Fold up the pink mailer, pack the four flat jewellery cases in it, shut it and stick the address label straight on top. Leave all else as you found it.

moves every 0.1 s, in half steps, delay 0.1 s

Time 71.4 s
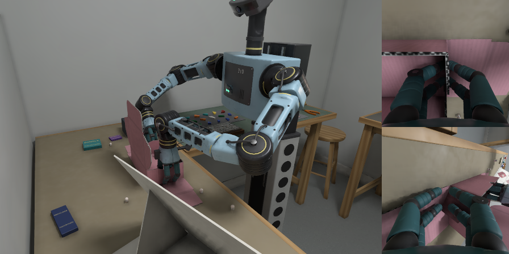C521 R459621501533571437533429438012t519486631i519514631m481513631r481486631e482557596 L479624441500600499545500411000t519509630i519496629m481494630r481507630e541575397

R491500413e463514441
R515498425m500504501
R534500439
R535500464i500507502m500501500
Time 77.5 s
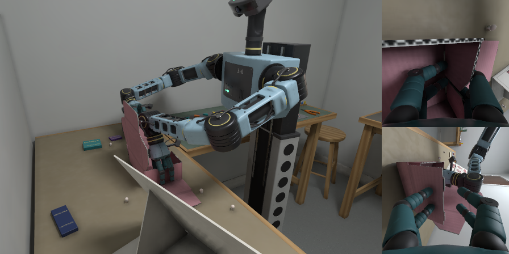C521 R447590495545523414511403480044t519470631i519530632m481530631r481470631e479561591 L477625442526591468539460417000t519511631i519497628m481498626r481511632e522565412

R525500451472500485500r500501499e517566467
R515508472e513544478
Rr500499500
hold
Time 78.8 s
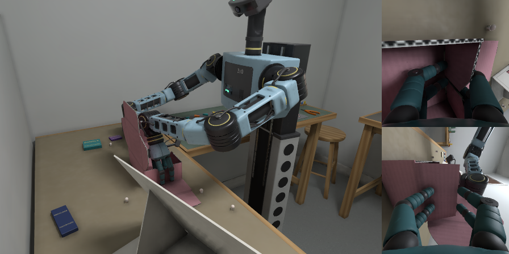C521 R450597487547512412506401490042t519472631i519530632m481530631r481470631e482576583 L477625442527591468539459417000t519511631i519497628m481498626r481511632e522565412

R503512492554500528500 L504512488519498505500e513490469
R502518495552502527500t500500499 L503512486525496509500e522492459
R502526495545502525500t500501500i500500499 L502512484528496510500e530498456
R503534490539500521500 L500514485530494510500
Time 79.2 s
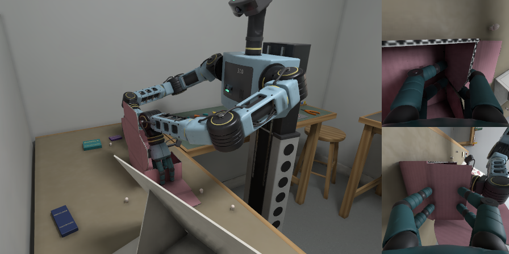C521 R450600487543541420519409464046t519468631i519530631m481530631r481470631e479569585 L477624441524593473540465415000t519510631i519496629m481498627r481511631e524563408

R507536484536500520500t500501500 L498514484530494510500
R511532474543500521500 L498516484530494510500
R513524469552500527500m500498500 L496516484528496510500
R514518471560500530500 L497518488522496506500
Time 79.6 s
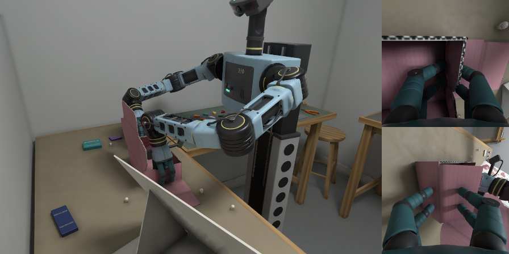C521 R451606486536563431530422445044t519469631i519530631m481532631r481470631e477566583 L477624440517598487544481412000t519510631i519496629m481496628r481510631e529564401

R509516475563500533500i500500501m500498500 L496518491514498503500
R507520480564500535500
R504528483565500534500
R504534483563500533500
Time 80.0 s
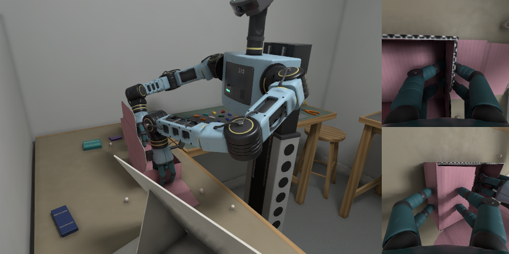C521 R453610482521589460542454422044t519470631i519530631m481529631r481469631e471562574 L477624439512599497546492412000t519509631i519496629m481495628r481509630e532564398

R503536486560500530500
R500528489541500522500m500501500
R500518494525500514500r500501500
R499508498
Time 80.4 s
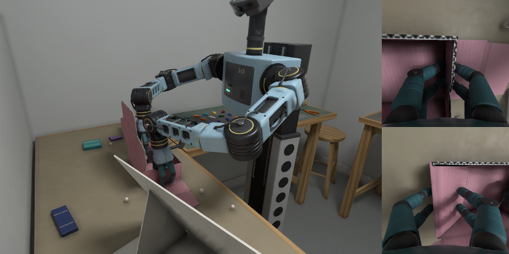C521 R454615481505599491547490412044t519470631i519530631m481529631r481469631e466560560 L477624439512599497546492412000t519509631i519496629m481495628r481509630e532564398

hold
hold
hold
R497514499505500502500t500505500r500505500e497494493
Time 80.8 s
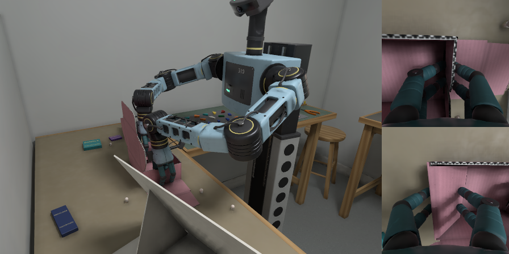C521 R454616481502600495547495412044t519470631i519530631m481530631r481469631e466559558 L477624439512599497546492412000t519509631i519496629m481495628r481509630e532564398

R498522501510500503500
R497526503510500503500t500500501i500499500r500501500
R495522504t500504499i500488498m500489498r500508498
R494516507t500505499r500509498
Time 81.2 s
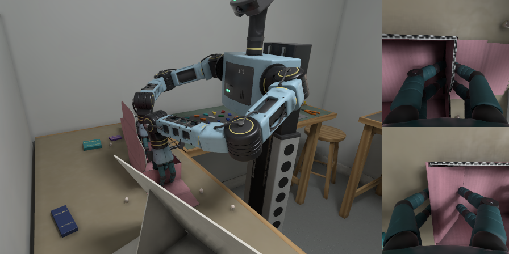C521 R454618481500600499547499412042t519472631i519530631m481530631r481472631e466559557 L477624439512599497546492412000t519509631i519496629m481495628r481509630e532564397

R493510509t500506498
R491504510t500505499i500492498m500494499r500508499
R491500510t500506499i500490497m500492498r500509498
R493498509t500506499i500489497m500490498r500509498
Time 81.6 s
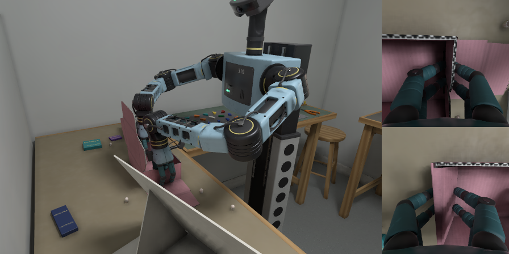C521 R453620483500600500547500412026t519479630i519522630m481521630r481480630e466559558 L476624439512599497546492412000t519509631i519496629m481495628r481509630e532564397

R494498507t500506499i500489497m500489498r500510498
R494498507t500505499i500488497m500489497r500510497
Rt500505499i500486496m500487496r500510497
R496498506i500484495m500485495r500511496
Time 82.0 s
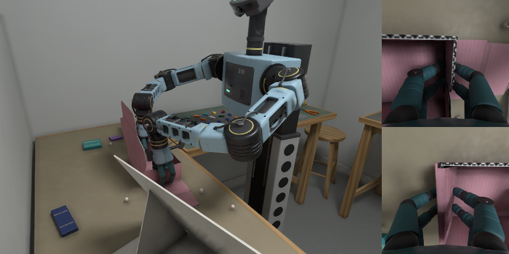C521 R452619484500600499547499412020t519484629i519520630m481519630r481484629e466559559 L476624439512599497546492412000t519509631i519496629m481495628r481508630e532564397

R496498506t500505498i500482494m500484494r500512496
Rt500506498i500481493m500483493r500513495
Ri500480492m500481492r500514494
Rt500507498i500479492m500480492r500515494
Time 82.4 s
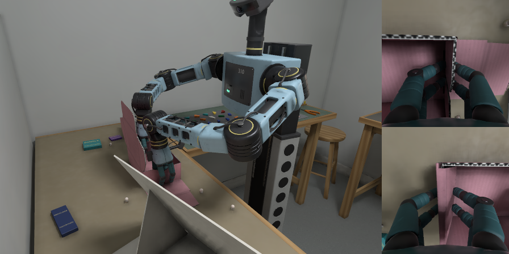C521 R452619484500600499547499412019t519485629i519520630m481519630r481485629e466559559 L476624439511599498546493412000t519509631i519495629m481495628r481508630e532564398

Rt500507497i500478491m500479491r500516493
Rt500508497i500477490m500478491r500517493
Rt500508496r500517492
Rt500507497r500517492
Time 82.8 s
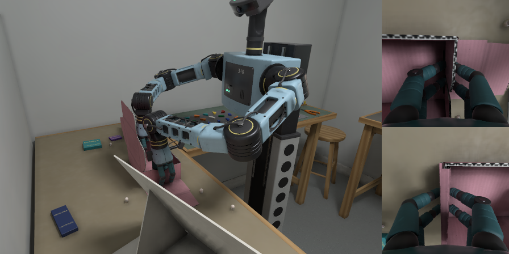C521 R452619485500600500547500412005t519489628i519510627m481510627r481489628e466559559 L476624439511599498546492412000t519509631i519496629m481495628r481508630e532564397

Rt500511496i500482492m500483492r500521490
Ri500481491m500482491r500521489
Rt500505498i500490496m500491496r500511495
Rt500499500i500500499m500500499r500499500
Rt500497500i500502500m500502500r500497500
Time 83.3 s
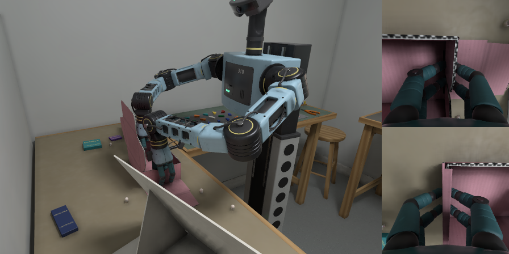C521 R451619485500600500547500412004t519490628i519510628m481510628r481490628e466559560 L476624439512599497546492412000t519509631i519496629m481495628r481508630e532564397

Rt500495500i500504500m500504500r500496500
Rt500492501i500508501m500508501r500492501
Rt500491502i500510502m500510502r500491502
Rt500492502m500509502r500492502
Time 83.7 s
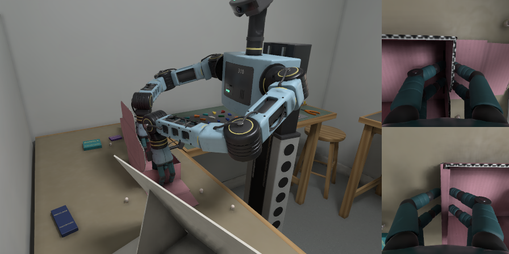C521 R452619485500600500547500412015t519484628i519515628m481514628r481485628e466559560 L476624439511599497546492412000t519509631i519495629m481495628r481508630e532564397

Rt500495502i500506502m500506502r500494502
Rt500497501m500504501
Rt500498501
hold
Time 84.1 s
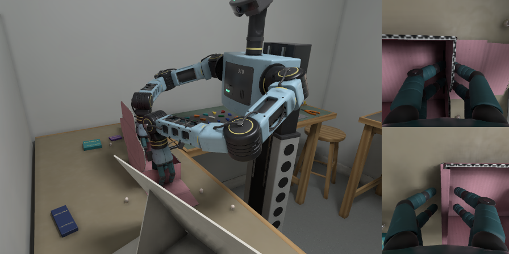C521 R452619485500600500547500412032t519475631i519524631m481524630r481476631e466559560 L476624439512599497546492412000t519509631i519495629m481495628r481508630e532564398

Ri500501500r500499500
Rm500501501
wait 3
R497502499
hold
R498502501
R498502501
hold
hold
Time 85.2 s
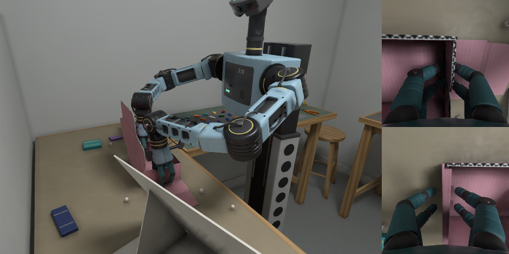C521 R451619485500600500547500412033t519475631i519525631m481525631r481475631e466559560 L476624439512599497546492412000t519509631i519495629m481495628r481508630e532564398

hold
R499468498
R500436496
R500410496
R497410499
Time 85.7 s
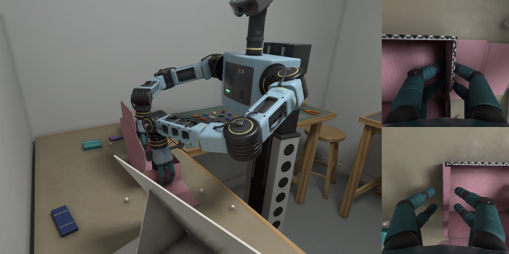C521 R451613485500600499547499412033t519475631i519525631m481525631r481475631e466557560 L476624439512599497546492412000t519509631i519495629m481495628r481508630e532564398

R487436516
R477470533
R480498530502500499500
R488512518
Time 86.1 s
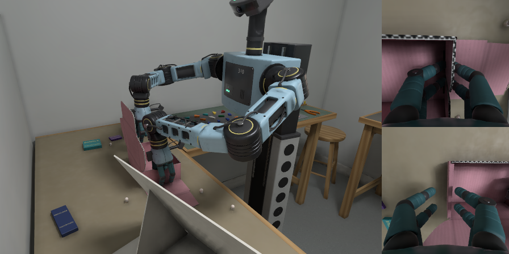C521 R450603487500600499547499412034t519475631i519525631m481525631r481475631e465553562 L476624439511599497546492412000t519509631i519495629m481495628r481508630e532564398

R495518504
R497520499
R499520498
R499516498
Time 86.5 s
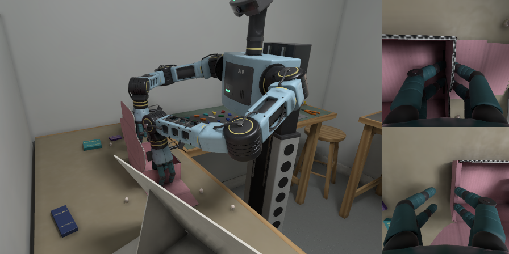C521 R448606490500600500547500412033t519475631i519525631m481525631r481475631e465554564 L476624439512599497546492412000t519509631i519495629m481495628r481508630e532564398

R499516498
R500518500i500501501
R498518501i500502501
R498518501
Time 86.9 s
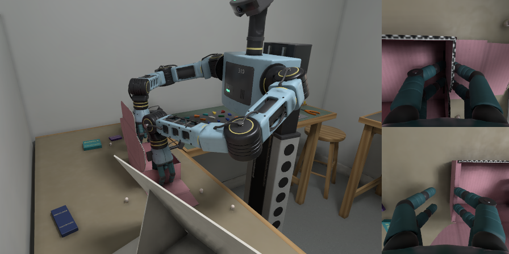C521 R448606489500600499547499412032t519475631i519523630m481524631r481475631e465554564 L476624439511599497546492412000t519509631i519495629m481495628r481508630e532564398

Rm500502501
R498516501i500503502
hold
Ri500504502m500503501
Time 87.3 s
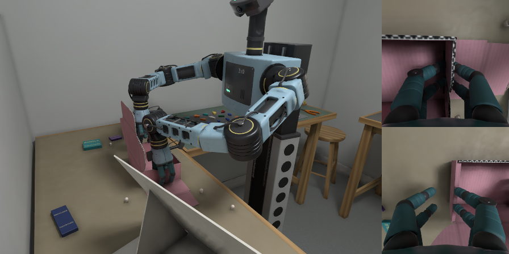C521 R448607489500600499547499412032t519475631i519524630m481524631r481475631e465554564 L476624439511599497546492412000t519509631i519495629m481495628r481508630e532564398

hold
Ri500504502
R498504501t500503499i500498500m500497500r500504499
R498484501503504501500t500512496i500484495m500483495r500518494
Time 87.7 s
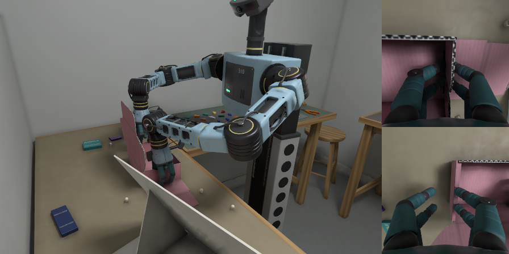C521 R448607489500600499547499412033t519475631i519524630m481524631r481475631e465554564 L476624439511599497546492412000t519509631i519495629m481495628r481508630e532564398

R504474490t500521492i500469487m500469487r500531486
R515472472t500524488i500461478m500461478r500536479
R522488463t500492504i500510504m500510504r500488505
R516512470t500486506m500516506r500483507
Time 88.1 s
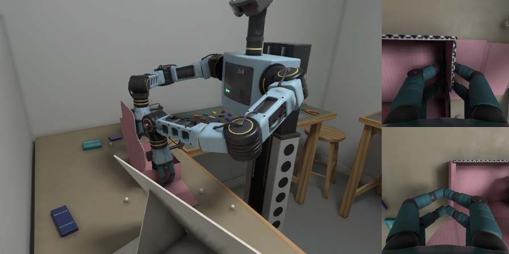C521 R450603487500600499546499411000t519492625i519502623m481506625r481495624e465553563 L476624439512599497546492412000t519509631i519495629m481495628r481508630e532564397

R507540484e501510487
R500570496t500495502e505520496
R500582500t500499501m500503501r500497501
R500580500
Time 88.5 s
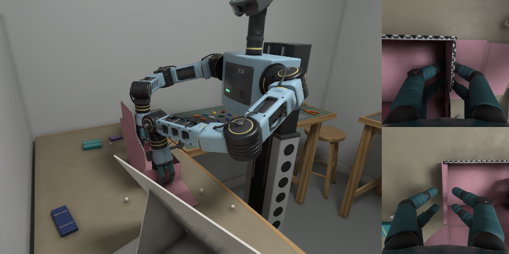C521 R451610485500600500546500411026t519478631i519520631m481521631r481480631e465555559 L476624439511599497546492412000t519509631i519495629m481495628r481508630e532564398

R500568500
R499556498
R499542498
hold
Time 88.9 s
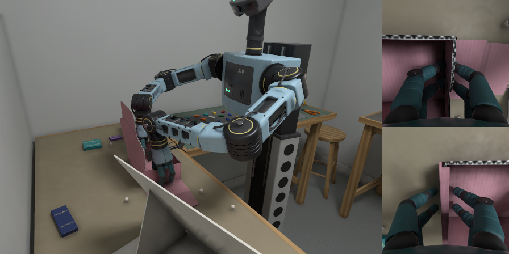C521 R451621485500600500546500411026t519479631i519521631m481522631r481479631e466559559 L476624439511599497546492412000t519509631i519495629m481495628r481508630e532564398

hold
hold
hold
Rt500506500i500496500m500495500r500505500 L501516497504500499500t500495498i500506497m500507498r500491497
L500514496505500502500t500499500i500499500m500501500r500501500
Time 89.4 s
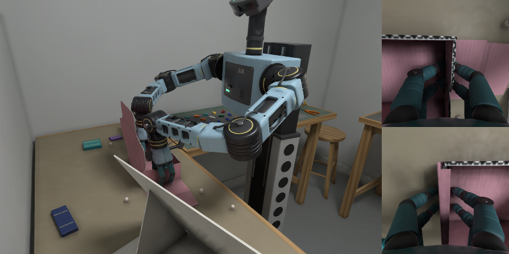C521 R451623485500600500546500411026t519479631i519521631m481522631r481479631e467561559 L476624439511599497546492412000t519509631i519495629m481495628r481508630e532564398

Rt500506500i500496500m500495500r500505500 L500512496504500505500t500502500i500498500m500498500r500502500
Rt500506500i500496500m500495500r500505500 L500510494504500505500t500504500i500496500m500496500r500504500
Rt500506500i500496500m500495500r500505500 L500506494502500506500t500511500i500487500m500487501r500511501
R502500499t500506499i500496500m500495500r500505500 L500502496503502507500t500520500i500478501m500473503r500525502
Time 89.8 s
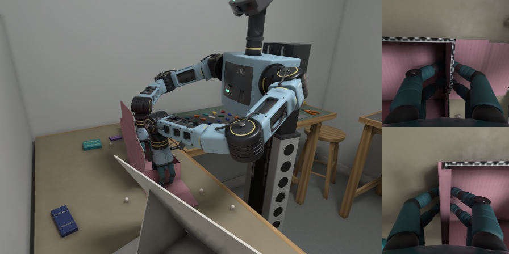C521 R451623485500600500546500411013t519487632i519516631m481515631r481485631e467561559 L476624439508600498546495411005t519513631i519492630m481493628r481510628e534564396

Rt500501499i500496500m500495500r500505500 L501500497503502507500i500479501m500470503r500529502
Ri500496500m500498500r500505500 L502498499503502507500t500509500i500482501m500470502r500526501
Ri500495500m500500499r500499500 L500496500501500508500m500475501r500511500
Rt500503499i500498499m500497498r500503498 L500488500501500508500i500497500m500482500r500497500
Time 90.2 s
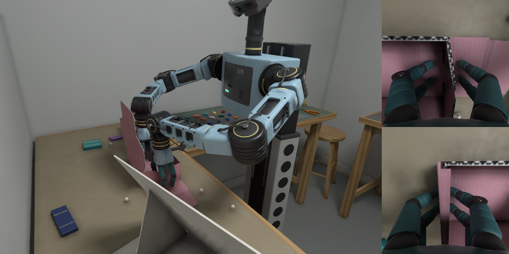C521 R451623485500600500546500411008t519488631i519513631m481512632r481488632e467561559 L475624438504600499546498411043t519530631i519471631m481471630r481535631e536564395

Rt500506498i500494497m500491497r500509496 L500450500i500502500m500497500r500492500
Rt500506498i500494497m500491497r500510496 L503408497501500504500m500510501
Ri500493497 L508382488509500505500m500513501r500496500
L517386472516500508500m500511500
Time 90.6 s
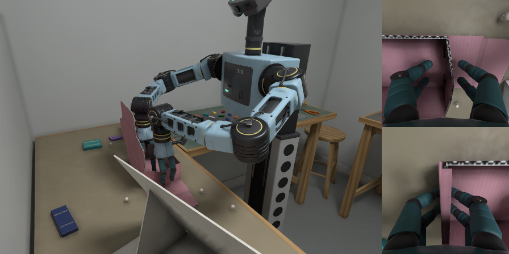C521 R451623484500600500546500411006t519490631i519511631m481511631r481489631e467561559 L475617438500600500546500411046t519531631i519469631m481459630r481532631e537562393

Rr500508497 L535430436537500517500m500506500
R502500499497500499500 L553480401558502526500
R501500502484500493500 L565518377572502534500e704488422
R500500504470500484500 L571530366576500538500e703476446
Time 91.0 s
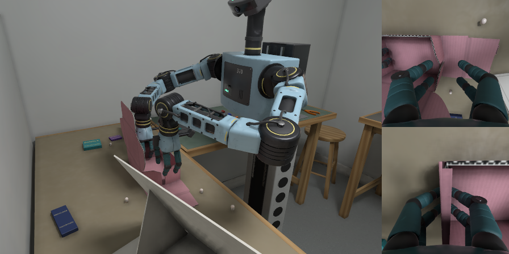C521 R451624485500600499546499411005t519490631i519511631m481511631r481489631e467561559 L480604428489597523544525414045t519531631i519470631m481469631r481531631e550558383

R499500509457500479500 L569534366576498538500
R496502512451500475500 L564536371573498537500
R496502512448500473500 L546552400556496531500
R496502510451500475500 L527562438537496522500
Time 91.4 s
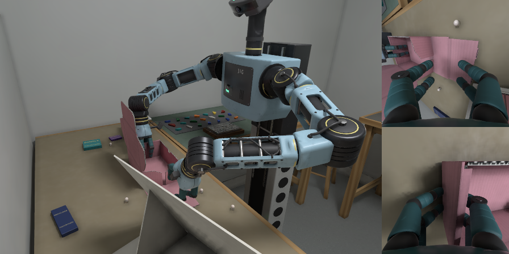C521 R451624485512596476544473414006t519490630i519512631m481512631r481490630e469563569 L491610408471574561534567434045t519531631i519470631m481470631r481531631e581555376

R497502508465500482500 L506552487
Rt500503499m500489495r500506498 L491528521
L483508539501500502500
R501500502501500502500i500491496r500505498 L479498545
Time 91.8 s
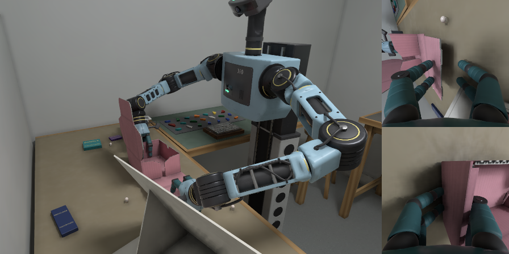C521 R450624485521589459541454421006t519491630i519513631m481512632r481491630e473565576 L492617405466565568530576443045t519531631i519470631m481470631r481531631e584557377

R503498497522500513500 L479490545501500502500
R506498493547500524500 L482484540503500501500
R508496488565500532500e462470412 L488486529
R506496489571502536500
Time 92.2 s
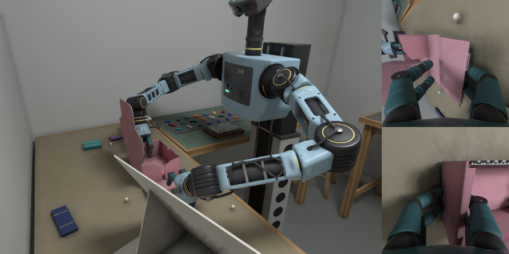C521 R451624485514595473544469416005t519491630i519512631m481512631r481490630e471564573 L488615412465564569529577443045t519531631i519470631m481470631r481531631e582559378

R503498492552502528500
hold
hold
hold
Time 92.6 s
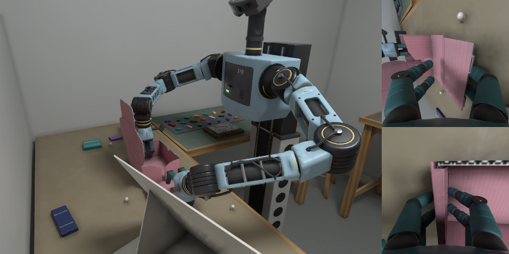C521 R451624484500600500546500411005t519489631i519511630m481510630r481489631e467560560 L488615412465563569529578444045t519531631i519470631m481470631r481531631e581559378

R501498504i500494498m500492497r500508497
hold
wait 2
R502498506
hold
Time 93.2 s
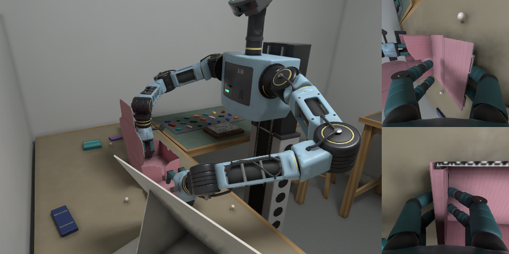C521 R451623484500600500546500411005t519489631i519511630m481510630r481489631e467560559 L488615413465563569529577444045t519531631i519470631m481470631r481531631e581559378

R504498505
hold
hold
R501498502
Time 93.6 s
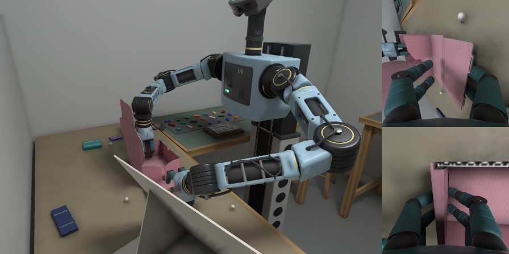C521 R451623485500600500546500411005t519489631i519511630m481510630r481489631e467560560 L488615413465563569529577444045t519531631i519470631m481470631r481531631e581559378

hold
Rt500503499i500497499m500495498r500505498
R501496502t500501500i500499500m500499500r500501500
R503496501t500498500i500502500m500502500r500498500
R504494499t500496500i500504500m500504500r500496500
R505496496t500492500i500508500m500508500r500492500
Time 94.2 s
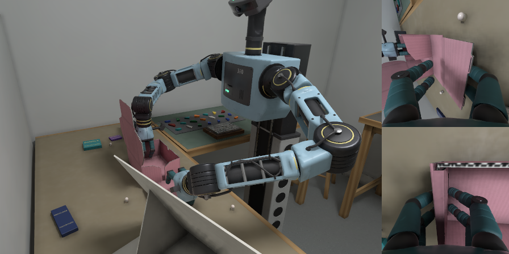C521 R451623485500600500546500411008t519487631i519512630m481512631r481487631e467560560 L488615413465563569529577444045t519531631i519470631m481470631r481531631e581559378

R506496493t500485500i500516501m500515501r500485500
R506498493i500513501
R506498493m500509500
R506498493
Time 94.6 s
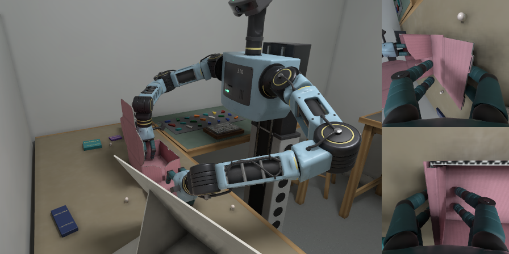C521 R452622483500600500546500411036t519473631i519526631m481525631r481474631e466560559 L488615413465563569529577444045t519531631i519470631m481470631r481531631e581559378

R506498493r500499500
R506500493506500504500
R504506494522500511500
R504510494532500515500
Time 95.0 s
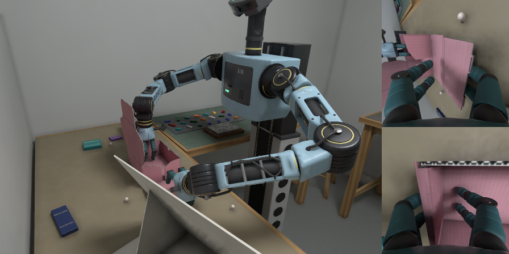C521 R453622482499600502546502411039t519472631i519527631m481528631r481472631e466560557 L488615413465563569529577444045t519531631i519470631m481470631r481531631e581559378

R503514497527500513500 L501498502
R502516499 Lt499499500
hold
Ri500503501m500503501
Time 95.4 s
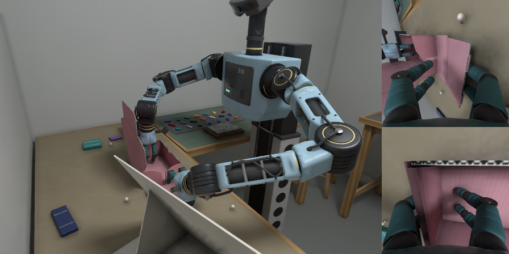C521 R453623481492599515545516412037t519472631i519525630m481526630r481472631e466560549 L488615413465563569529578444044t519531631i519470631m481470631r481531631e581559378

R499516507i500504502
Ri500505502m500504502
hold
Ri500506502m500505502 L499496503501500502500
L497472508509500505500
